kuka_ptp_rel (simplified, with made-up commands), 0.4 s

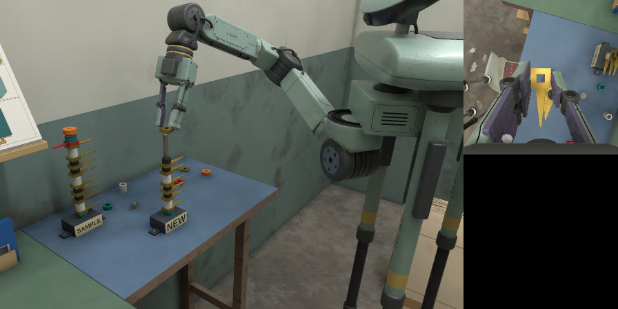R joints 65 115 -63 99 -48 88 154, 672 44 317, 12 41 -90, 96 -28 0, 25. Torso joints 592. Base. Camera 459 924 608, 6 -92 -39, -100 -8 3

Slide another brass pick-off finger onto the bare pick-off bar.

PTP_REL {A1 4.17, A2 -0.90, A3 1.10, A4 0.37, A5 -3.72, A6 -0.90, A7 8.84}
GRIP(15.2)
